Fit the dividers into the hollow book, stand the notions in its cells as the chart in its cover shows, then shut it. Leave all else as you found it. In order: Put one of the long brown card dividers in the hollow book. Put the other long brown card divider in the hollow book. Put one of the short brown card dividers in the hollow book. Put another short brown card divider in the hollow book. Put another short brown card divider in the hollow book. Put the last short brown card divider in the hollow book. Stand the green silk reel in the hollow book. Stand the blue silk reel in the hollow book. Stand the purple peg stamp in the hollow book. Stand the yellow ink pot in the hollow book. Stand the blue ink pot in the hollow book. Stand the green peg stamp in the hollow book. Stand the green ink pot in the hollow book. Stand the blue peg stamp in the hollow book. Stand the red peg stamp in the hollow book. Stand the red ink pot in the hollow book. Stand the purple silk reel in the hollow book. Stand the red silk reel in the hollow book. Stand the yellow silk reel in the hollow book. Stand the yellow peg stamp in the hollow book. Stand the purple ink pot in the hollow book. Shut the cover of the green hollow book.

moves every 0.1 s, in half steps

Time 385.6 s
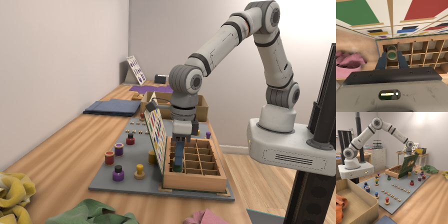C516 R515581399499600499503501600030e576475453

R500540504
R500532502
R500520500
R500510500
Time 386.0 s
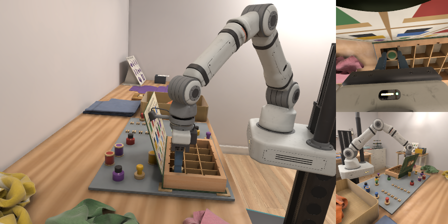C516 R515587399499600500503501600030e574478451

R500504500
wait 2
R500500500500500500510
R500500500500500500506
hold
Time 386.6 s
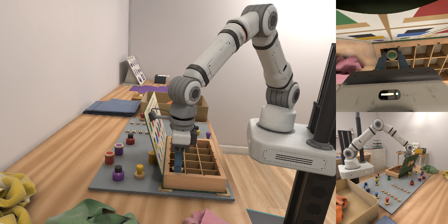C516 R515587399499600499503501600035e574478451

hold
R500500500
hold
R500490502500502500500
R500474504500504500500
R501464524500508500500
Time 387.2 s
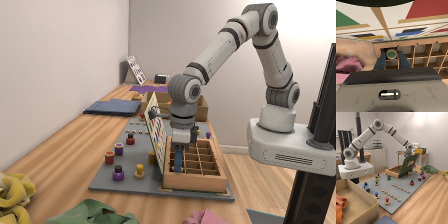C516 R515585399499600499504501600036e575477452

R503470556500514500500
R505478586500518500500
R505486604500520500500
R506492610500518498500
